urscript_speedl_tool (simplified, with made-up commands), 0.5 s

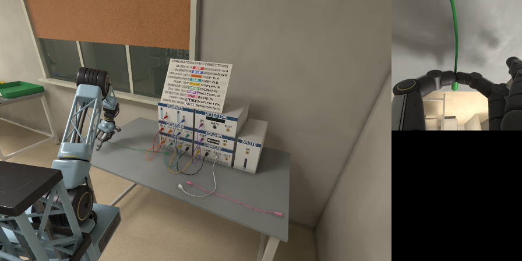R -630 726 1226, -31 95 1, -31 -9 -95, 0, tips 0 -14 158, 30 102 173, 0 7 160, -30 103 173. Base. Camera 774, 2 45 89, 100 -4 0

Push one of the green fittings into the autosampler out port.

speedl(in_tool([-0.044, -0.002, -0.130, 0.00, 0.00, 0.00]), a=5)
rq_move(255)
set_thumb([0.000, 0.002, -0.001])
set_index([0.000, -0.008, 0.004])
set_middle([0.000, -0.002, -0.001])
set_ring([0.000, -0.008, 0.003])
set_base([0.000, 0.000, 0.000])
